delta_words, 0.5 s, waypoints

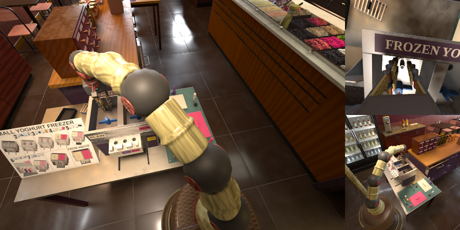R -356 632 512, 0 100 1, 93 0 38, 24. Base. Camera 887, 0 81 58, 100 -1 0

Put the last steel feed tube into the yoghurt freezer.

R right 73 up 78 away 6 cw 5 open 6 B501499500
